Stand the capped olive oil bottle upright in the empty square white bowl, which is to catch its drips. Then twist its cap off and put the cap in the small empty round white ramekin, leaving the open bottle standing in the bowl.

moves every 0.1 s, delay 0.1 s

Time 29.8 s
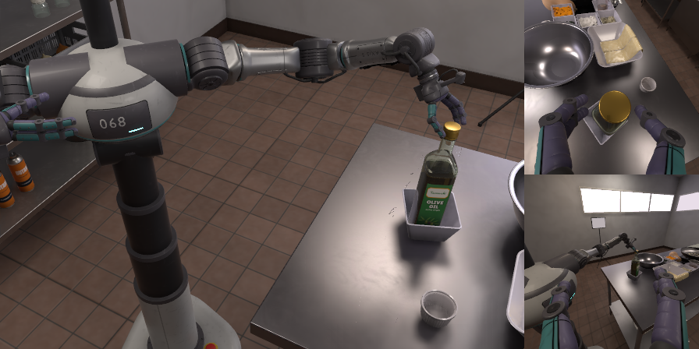C541 R434589385578511562563495422083t500450596i508549597m492549597e369582405 L593640446539574445418500442048t500530596i508471597m492471597e530627493

L500500501500513500500
L500500500500505500500
hold
hold
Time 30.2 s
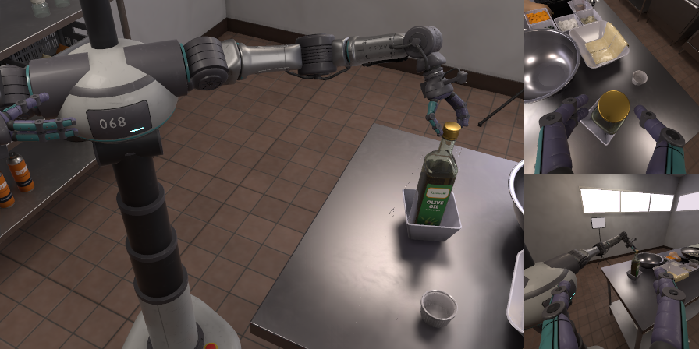C541 R434589385578511562563495422083t500450596i508549597m492549597e369582405 L592640446532574441412500452047t500529596i508471597m492471597e530625492

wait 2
L499500499t500498500i500503500m500503500
L499500498t500494500i500506500m500506500
L499499498t500491500i500509500m500509500
Lt500489500i500511500m500511500
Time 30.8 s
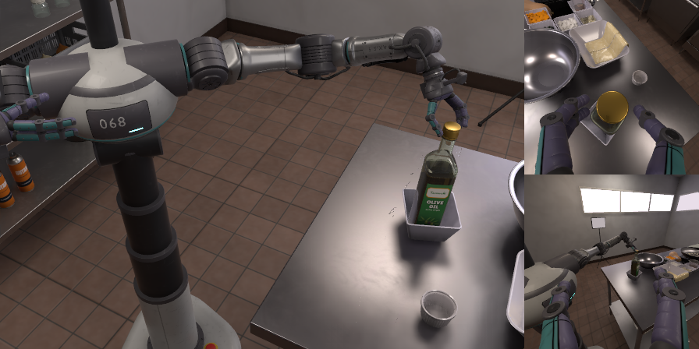C541 R434589385578511562563495422083t500450596i508549597m492549597e369582405 L592640445532574441412500452041t500526596i508474597m492474597e530625492

Lt500497500i500503500m500503500
Lt500491498i500507499m500507499
L500500500t500486495i500511497m500512497
L500500500500499500500t500482493i500514495m500515495
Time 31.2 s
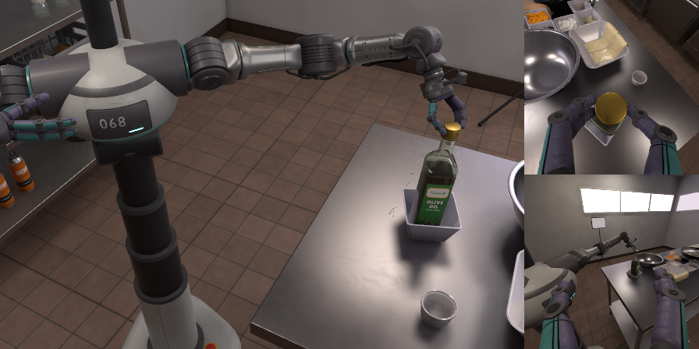C541 R434589385578511562563495422083t500450596i508549597m492549597e369582405 L592640445532574441412500452027t500519596i508481597m492480597e530625492

L500502500502493501500t500484494i500513496
L499503500504486502500t500482493i500514495m500516495
L499503500504480503500i500514496
L499503499503475503500t500483494
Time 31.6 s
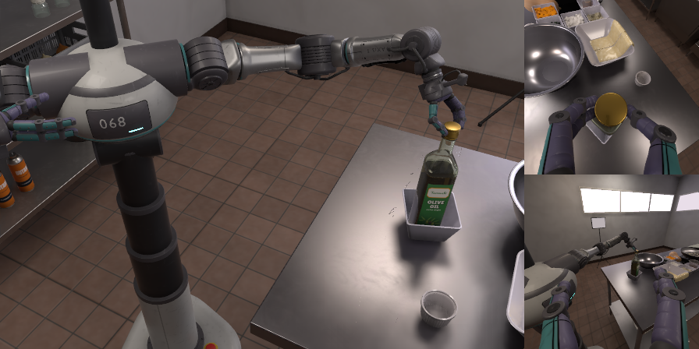C541 R434589385578511562563495422083t500450596i508549597m492549597e369582405 L592640445539577449420501440026t500518595i508482596m492481596e530626493

L500503499502474502500
L500503499501474502500
L500502499501473502500
L500503498500473501500
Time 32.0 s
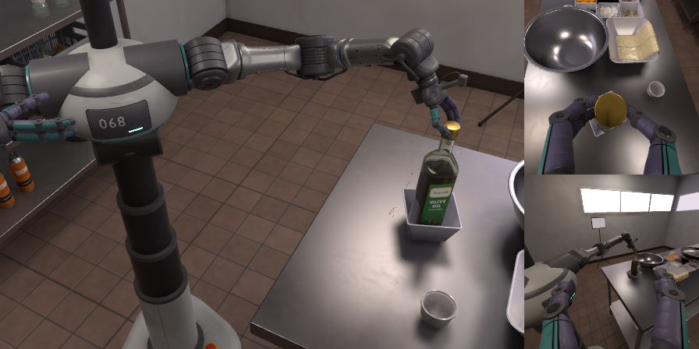C541 R434589385578511562563495422083t500450596i508549597m492549597e369582405 L592640445553579468448500414026t500518595i508482596m492481596e530625492

L500503498500473500500
L500502499500473501500
L500502499500474501500
L501503499500474500500
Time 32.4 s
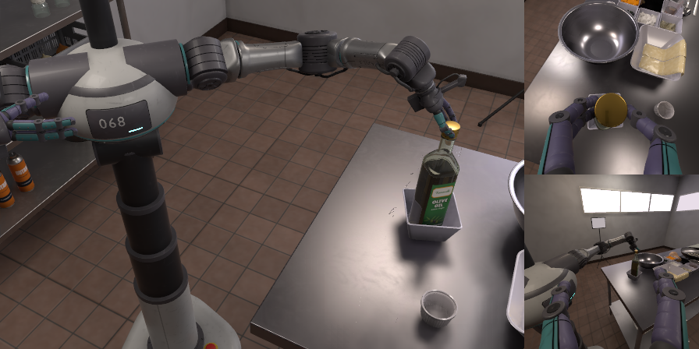C541 R434589385578511562563495422083t500450596i508549597m492549597e369582405 L592640444561579491485500401026t500518595i508482596m492481596e531620488

L501502498500473500500
L501502498500473501500
L501503499500473501500
L501503499500473501500
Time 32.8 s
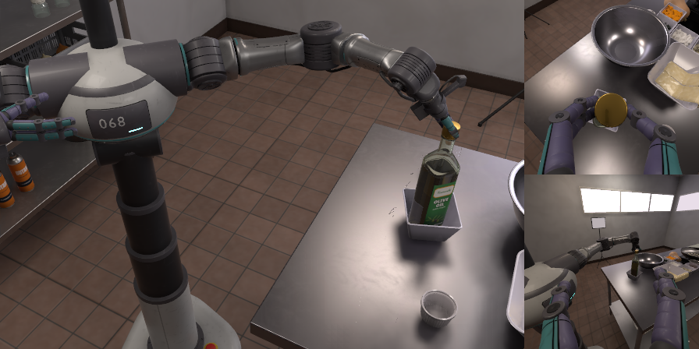C541 R434589385578511562563495422083t500450596i508549597m492549597e369582405 L592640444559579515524500403026t500518595i508482596m492481596e532612479

L501502499500473501500
L501502499500475500500t500487496i500510498m500512497
L501503499500485500500t500495499i500504499m500504499
Lt500501500i500499500m500499500
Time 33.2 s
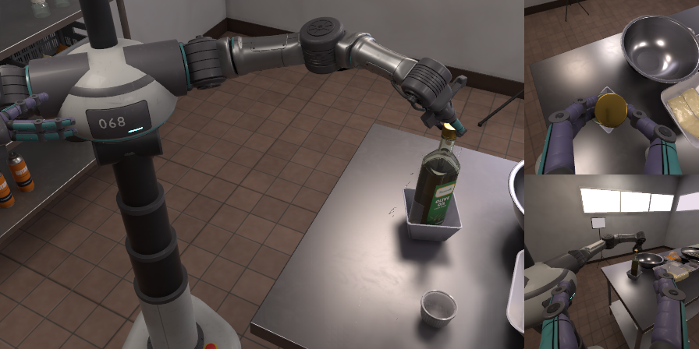C541 R434589385578511562563495422083t500450596i508549597m492549597e369582405 L592640444550579535557500418026t500518595i508482596m492481596e531608467

hold
Lt500501500
L500500500500499500500t500501500i500499500m500499500
Lt500503500i500497500m500497500
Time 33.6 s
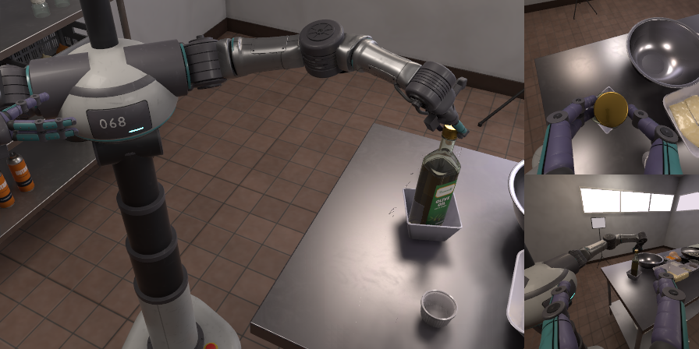C541 R434589385578511562563495422083t500450596i508549597m492549597e369582405 L593641444549579536559500419030t500520595i508480596m492479597e531608466

Lt500507500i500493500m500493500
Lt500507500i500492500m500494500
Li500494500
Li500498500
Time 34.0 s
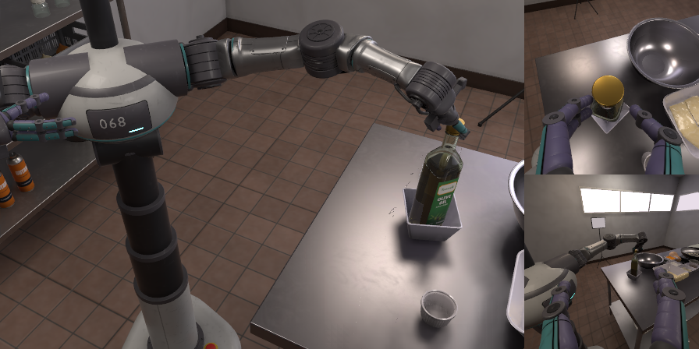C541 R434589385578511562563495422083t500450596i508549597m492549597e369582405 L592641444549579537560500420042t500526595i508473597m492473597e531608466

hold
L500499501500503500500t500502500i500499500m500499500
L499497501500514500500m500498500
L499496502500525499500
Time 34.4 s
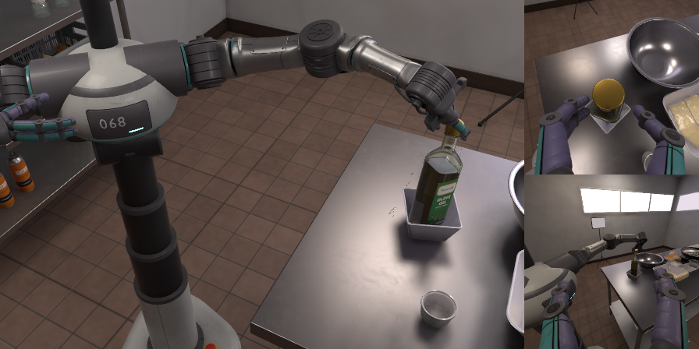C541 R434589385578511562563495422083t500450596i508549597m492549597e369582405 L592640444551579534556501417045t500528595i508472597m492472597e531609470

L499497502500531498500
L499499502501532498500
L499500502501532498500
L499500502500532499500
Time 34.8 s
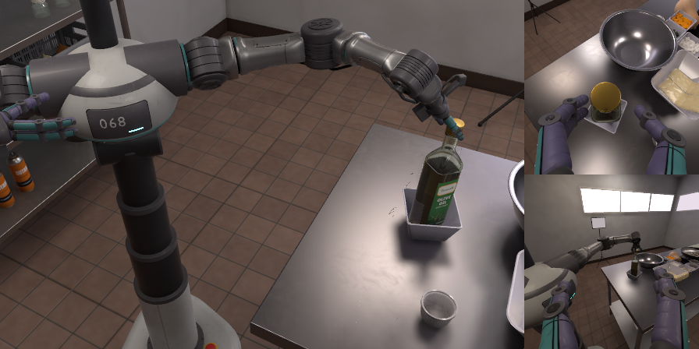C541 R434589385578511562563495422083t500450596i508549597m492549597e369582405 L592639444562578508513500401047t500529595i508471597m492471597e532617486

L500500502500532499500
L500500502500532498500
L500500502499532498500
L501500502499532499500
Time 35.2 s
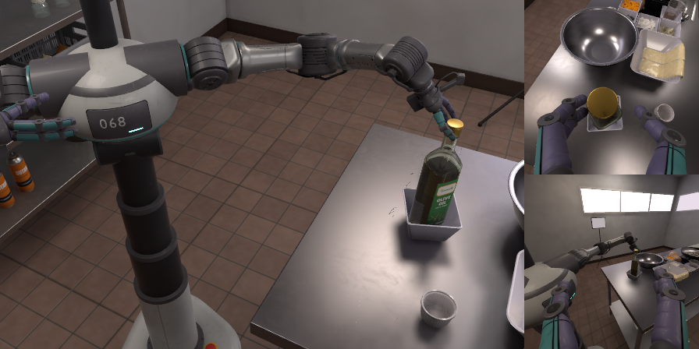C541 R434589385578511562563495422083t500450596i508549597m492549597e369582405 L592639445561576477465500406048t500529595i508470596m492471597e530627492

L501501502500532499500
L501500501500533498500i500502500
L501500501499533498500
L501500501499530499500i500501500m500501500
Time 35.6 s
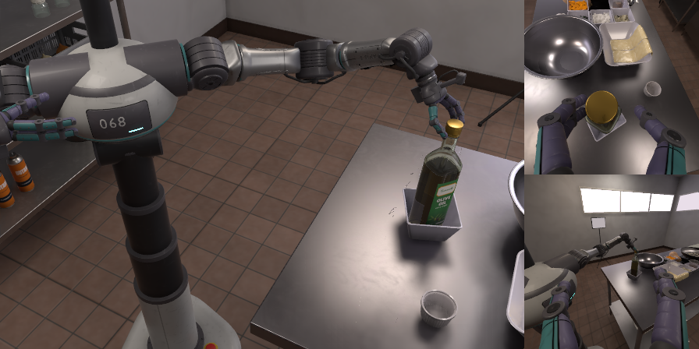C541 R434589385578511562563495422083t500450596i508549597m492549597e369582405 L592639445544575450425500434048t500529595i508470597m492470596e530628493

L500500501500519499500
hold
L499499500500501500500
Lm500502500
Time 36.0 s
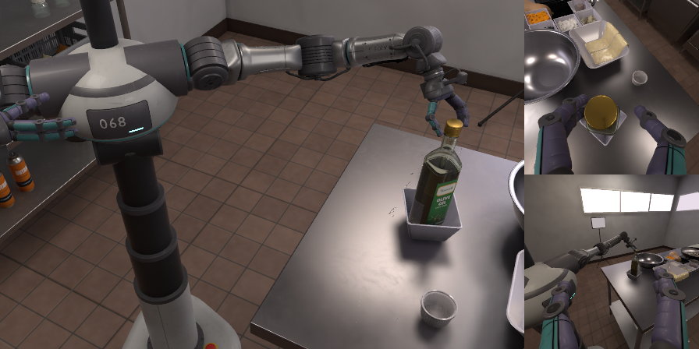C541 R434589385578511562563495422083t500450596i508549597m492549597e369582405 L592639445532574441412500452048t500529595i508471597m492470596e530626492

hold
Lt500498500i500502500m500501500
L503499504t500499500i500501500
L505499508t500494500i500504500m500505500
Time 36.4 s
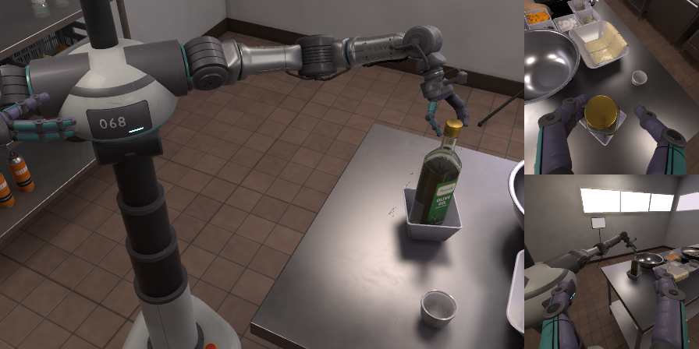C541 R434589385578511562563495422083t500450596i508549597m492549597e369582405 L592639445532574441412500452047t500529595i508471597m492470596e530625491

Lt500488499i500509500m500510500
L501500502t500482496i500514498m500515498
Lt500500501i500501500m500501500
Lt500503501i500499500m500500501
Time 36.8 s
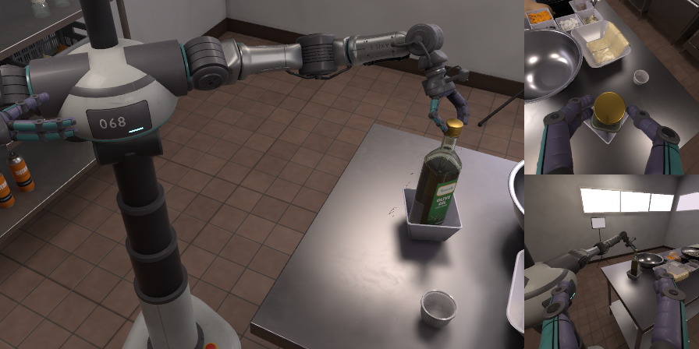C541 R434589385578511562563495422083t500450596i508549597m492549597e369582405 L594639447532574441412500452028t500518595i508479596m492479596e531625491

Lt500495500i500505500m500504500
Lt500486496i500512498m500511498
Lt500481493i500515496m500515496
L500500500500499500500
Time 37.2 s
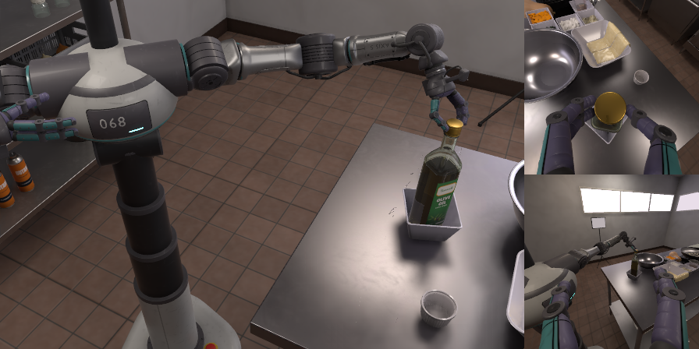C541 R434589385578511562563495422083t500450596i508549597m492549597e369582405 L594639447532574441412500452027t500518595i508480597m492480597e531625491

L500501500502493501500t500483493i500515496m500514496
L499503500504486503500
L499503499503480503500e499502505
L500503499503476503500
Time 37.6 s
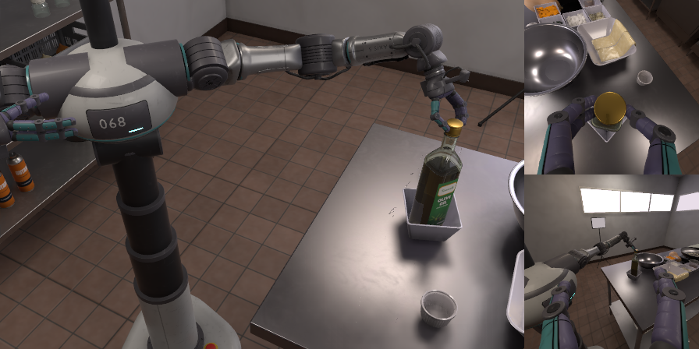C541 R434589385578511562563495422083t500450596i508549597m492549597e369582405 L594640447538577449420500440026t500517595i508480596m492480596e530625492

L500502499502474502500
L500502499501473501500
L500502499501473501500
L499502499500473501500
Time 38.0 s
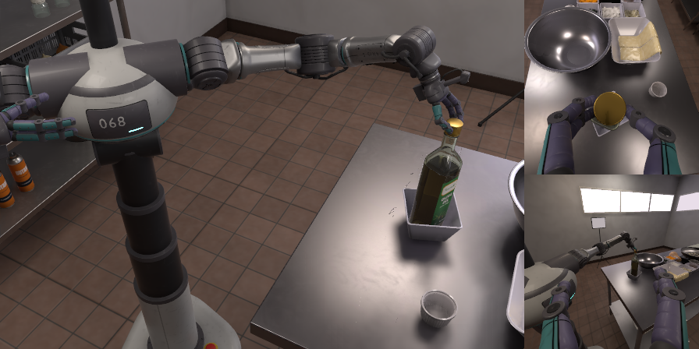C541 R434589385578511562563495422083t500450596i508549597m492549597e369582405 L594640447553579468449500414026t500517595i508480596m492480596e530625492

L499502499500473501500
L500502499500474501500
L501502498500474500500
L501502499500473500500
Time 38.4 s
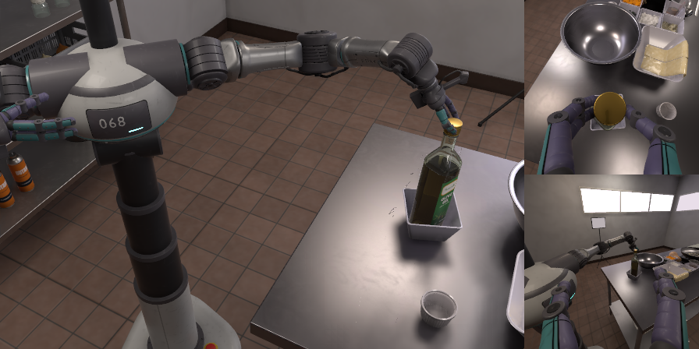C541 R434589385578511562563495422083t500450596i508549597m492549597e369582405 L594640447561579491485500401026t500517595i508480596m492480596e531620489

L500502499500473501500
L500502499500473501500
L501502499500473500500
L501502499500474500500
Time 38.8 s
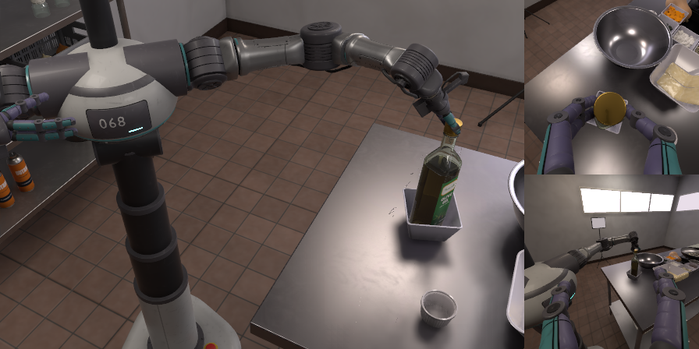C541 R434589385578511562563495422083t500450596i508549597m492549597e369582405 L594640446559579515525500403026t500517595i508480596m492480596e532613480

L501502499500474501500
L501502500500475501500t500488496i500511497m500511497
L501502500500484501500t500496499i500504499m500504499
L500502500500494500500t500501500i500499500m500499500
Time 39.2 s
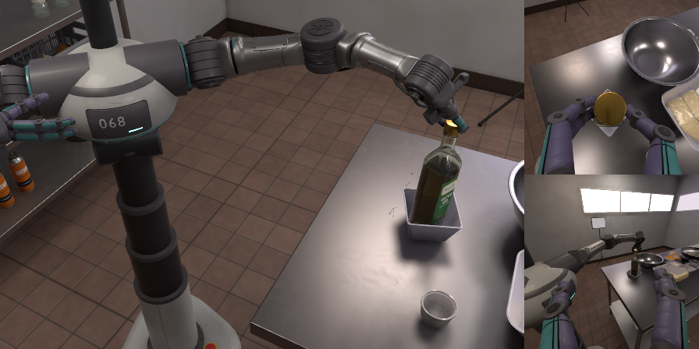C541 R434589385578511562563495422083t500450596i508549597m492549597e369582405 L594640446550579535558500418026t500517595i508480596m492480596e531609467

hold
Li500499500m500499500
Lt500501500i500499500m500499500
Lt500502500i500497500m500497500
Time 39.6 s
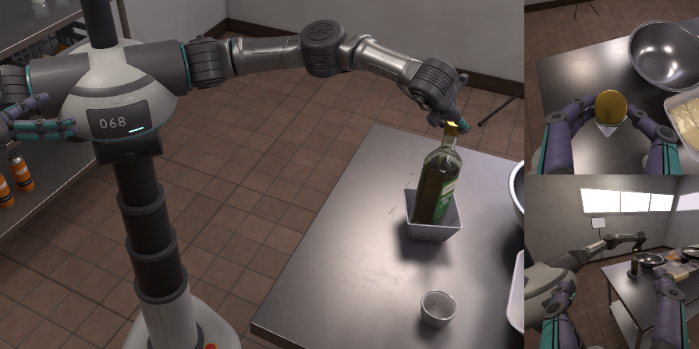C541 R434589385578511562563495422083t500450596i508549597m492549597e369582405 L594640446549579536560500420030t500519595i508478596m492479596e531609467

Lt500508500i500494500m500493500
Lt500509500
Lt500506500m500496500
L500499500
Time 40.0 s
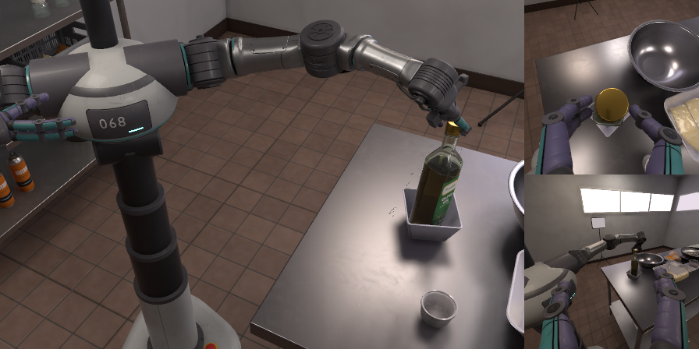C541 R434589385578511562563495422083t500450596i508549597m492549597e369582405 L594640446549579536560500420043t500528595i508473596m492473596e531609467

hold
L500499500500502500500t500502501i500499501m500498501
L500498501500514500500i500498501
L499496502501526499500i500499500
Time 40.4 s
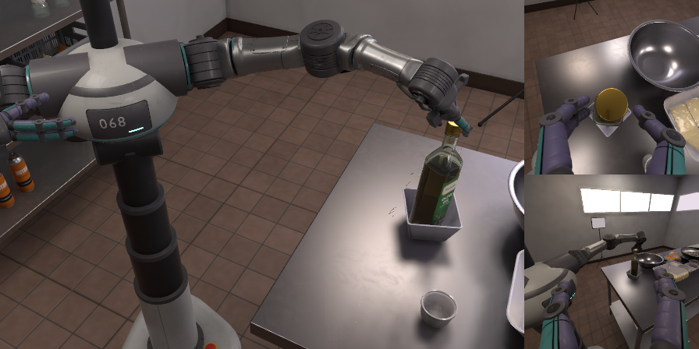C541 R434589385578511562563496422083t500450596i508549597m492549597e369582405 L594640446552579532552500415047t500529596i508471597m492471597e531609471

L499496502501531498500
L499499502500532498500
L499500501500532499500
L499500502500532499500
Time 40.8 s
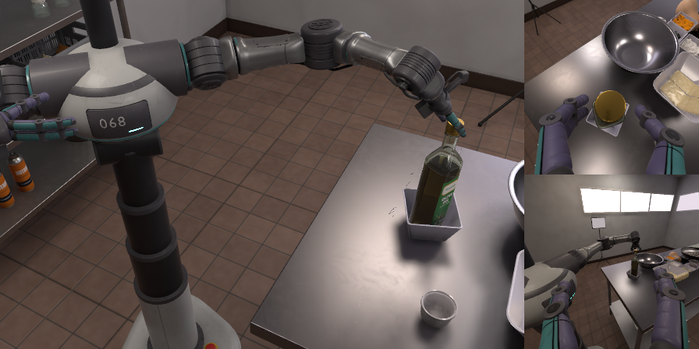C541 R434589385578511562563495422083t500450596i508549597m492549597e369582405 L594639446562578508513500401048t500530596i508471597m492471597e532618486

L500500502500532498500
L500500502500532498500
L500500502500532498500
L500500502499532499500
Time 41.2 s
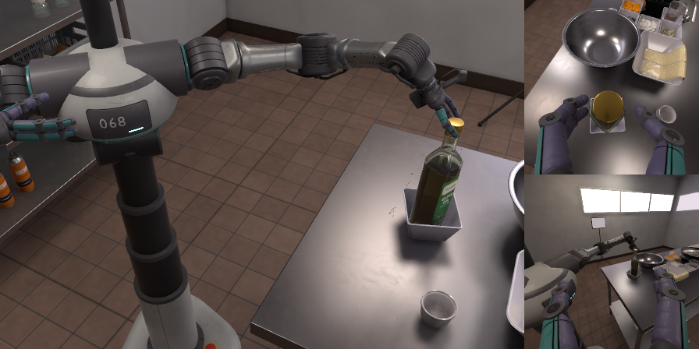C541 R434589385578511562563495422083t500450596i508549597m492549597e369582405 L594639447560576477465500406048t500530596i508471597m492471597e530627493

L501500502499532499500
L501500502499533498500
L501500502499533498500
L501500501500530499500
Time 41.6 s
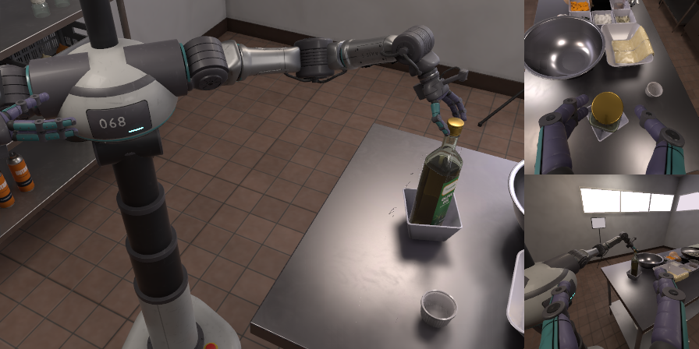C541 R434589385578511562563495422083t500450596i508549597m492549597e369582405 L594639447544575450425499434048t500530596i508471597m492471597e530627493

L500500501500519499500
hold
hold
L500499500
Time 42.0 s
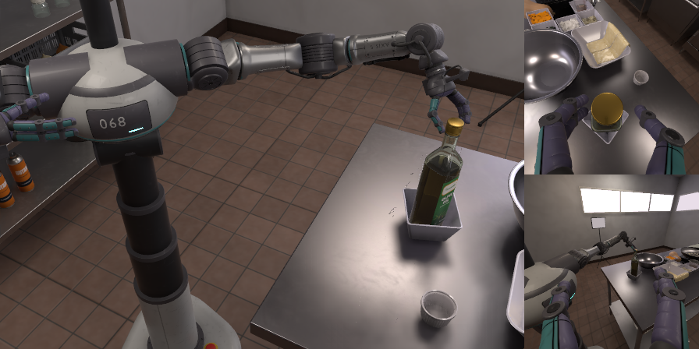C541 R434589385578511562563495422083t500450596i508549597m492549597e369582405 L594639447532574441412500452048t500530596i508471597m492471597e530624491

hold
hold
L501500501t500499500i500502500m500501500
L503499503t500495500i500505500m500505500
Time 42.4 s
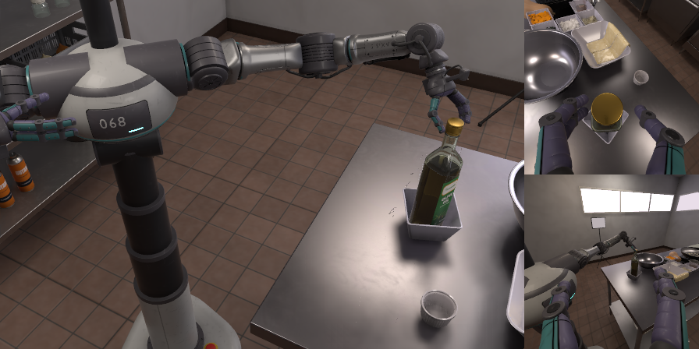C541 R434589385578511562563495422083t500450596i508549597m492549597e369582405 L594639447532574441412500452048t500530596i508471597m492471597e531624491

Lt500492500i500509500m500508500
Lt500489500i500511500m500510500
Lt500494500i500505500m500506500
Lt500494499i500505500m500505499
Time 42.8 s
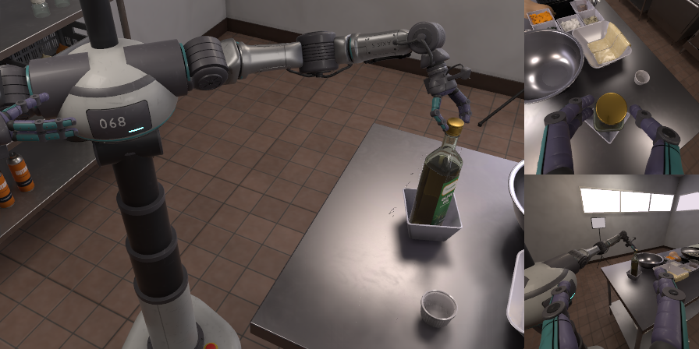C541 R434589385578511562563495422083t500450596i508549597m492549597e369582405 L595639448532574441412500452031t500521596i508480597m492479597e531623491

Lt500488496i500510497m500509497
L500500500t500482493i500515496m500514496
hold
L500500500500499500500t500482493i500515495m500514496
L500502500502493501500
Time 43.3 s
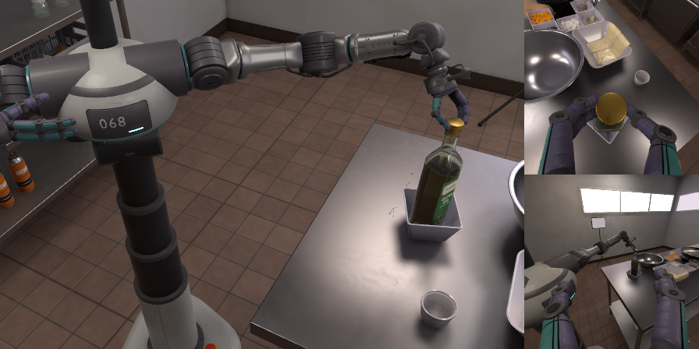C541 R434589385578511562563495422083t500450596i508549597m492549597e369582405 L595639448532574441412500452026t500519595i508482597m492481596e531623491

L499503499504486503500
L499503499504479503500
L500502499503475503500
L500502499502474502500
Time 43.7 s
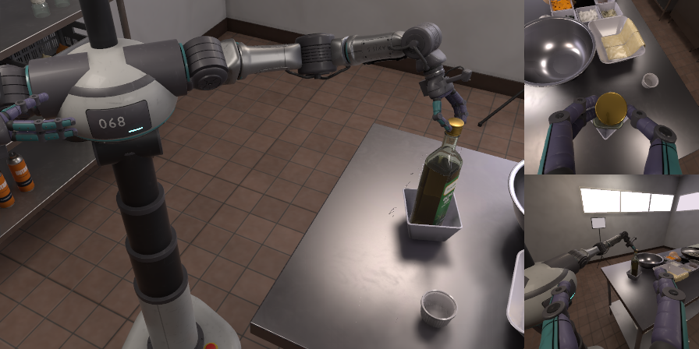C541 R434589385578511562563495422083t500450596i508549597m492549597e369582405 L594639448544578456429500429026t500519595i508481596m492481596e530625492

L500502499501474502500
L499502499501473501500
L499502499500473501500
L500502499500473500500
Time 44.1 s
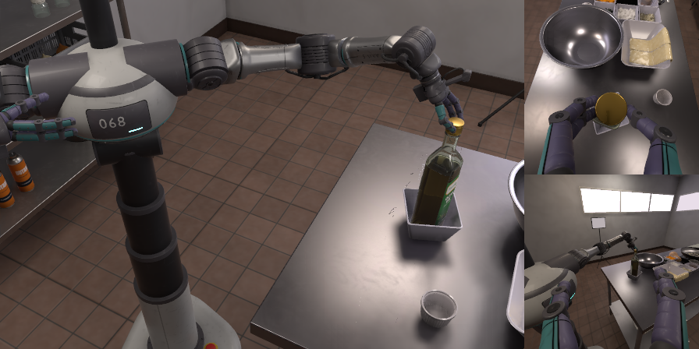C541 R434589385578511562563495422083t500450596i508549597m492549597e369582405 L594639447557579477462500408026t500519595i508481596m492481596e530624491

L500502499500473500500
L500502498500473501500
L500502499500473501500
L501502499500473500500
